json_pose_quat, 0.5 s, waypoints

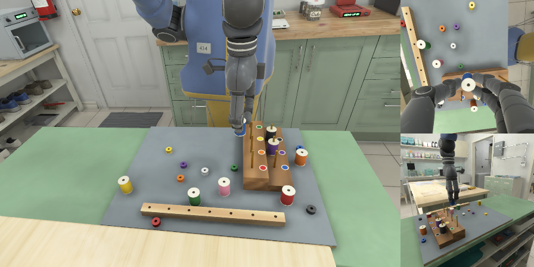R 597 186 170, -3 -1 -100, -100 -1 3, 19, tips 0 -22 176, 15 20 178, -15 19 177. Camera 1080 272 509, -73 -30 -61, -32 94 -9
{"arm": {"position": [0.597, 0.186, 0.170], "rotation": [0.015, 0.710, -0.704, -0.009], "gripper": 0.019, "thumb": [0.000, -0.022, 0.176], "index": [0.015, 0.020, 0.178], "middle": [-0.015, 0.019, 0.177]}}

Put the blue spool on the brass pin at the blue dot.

{"arm": {"position": [0.608, 0.286, 0.178], "rotation": [0.014, 0.728, -0.685, -0.012], "gripper": 0.004, "thumb": [0.000, -0.005, 0.170], "index": [0.015, 0.006, 0.173], "middle": [-0.015, 0.007, 0.173]}}
